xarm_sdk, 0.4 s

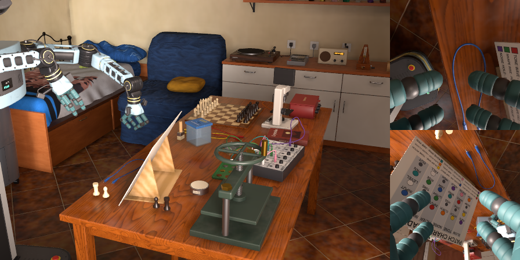R 438 -131 1147, 32 30 -90, -68 73 0, 47, tips 19 -32 131, 19 32 131, -19 32 131, -19 -32 131. L 550 262 913, -1 0 -100, 91 -42 -1, 20, tips 19 18 109, 19 -18 109, -19 -18 109, -19 18 109. Base. Camera 1083 -1610 1650, -12 93 -36, 99 13 0
right.set_servo_cartesian([437.8, -131.0, 1146.5, 179.9, 26.0, -137.2])
right.set_gripper_position(361)
right.move_thumb(18.6, -31.7, 131.3)
right.move_index(18.6, 31.9, 130.9)
right.move_middle(-18.6, 31.9, 131.0)
right.move_ring(-18.6, -31.8, 130.9)
left.set_servo_cartesian([550.1, 262.0, 913.1, -179.4, 0.3, 65.5])
left.set_gripper_position(152)
left.move_thumb(18.6, 18.2, 109.0)
left.move_index(18.6, -17.9, 108.9)
left.move_middle(-18.6, -18.2, 108.8)
left.move_ring(-18.6, 18.1, 108.9)
base.move(0.0, 0.0, 0.0)

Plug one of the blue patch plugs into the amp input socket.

right.set_servo_cartesian([438.1, -131.0, 1146.4, 179.9, 26.0, -137.2])
right.set_gripper_position(364)
right.move_thumb(18.6, -31.9, 131.4)
right.move_index(18.6, 32.1, 131.2)
right.move_middle(-18.6, 31.7, 131.4)
right.move_ring(-18.6, -31.7, 131.3)
left.set_servo_cartesian([549.5, 262.0, 868.1, -179.9, -0.1, 65.6])
left.set_gripper_position(156)
left.move_thumb(18.6, 18.4, 109.1)
left.move_index(18.6, -17.9, 109.0)
left.move_middle(-18.6, -18.4, 108.9)
left.move_ring(-18.6, 18.5, 108.8)
